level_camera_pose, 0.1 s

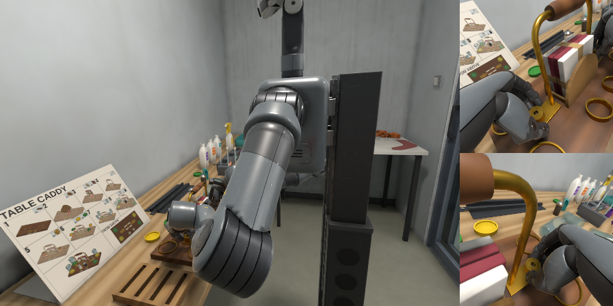R -108 497 928, -34 94 -3, -27 -7 96, 16, tips 17 31 123, 25 67 125, 6 60 124, -14 42 57. L -181 496 708, 20 93 30, 72 6 -69, 30, tips 17 -23 124, 26 -70 125, 6 -70 124, -13 -40 66. Base. Camera 545, -2 27 96, 100 6 0
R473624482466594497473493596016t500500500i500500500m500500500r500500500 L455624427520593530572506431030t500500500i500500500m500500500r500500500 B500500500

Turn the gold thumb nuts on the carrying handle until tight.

R472624482465594497474493596001t513534484i498476491m500489496 L454624427519593530575506435006t499489500i499510500m500510501
